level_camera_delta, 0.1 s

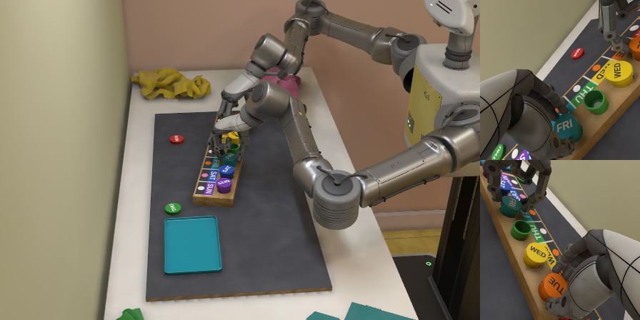R -4 943 1679, -2 100 -2, -88 -3 -48, 36, tips 14 25 134, 26 77 136, 6 76 135, -11 44 65. L -27 943 1495, -3 100 0, 93 3 -37, 35, tips 14 -23 134, 26 -75 136, 7 -74 135, -11 -45 64. Base. Camera 1015, 0 54 84, 100 0 0

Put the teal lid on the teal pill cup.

R500501500500500500497t500501499i500499499m500499500r500500500 L500500500500500500485t500498500i500502500m500502500r500500501 B500500500
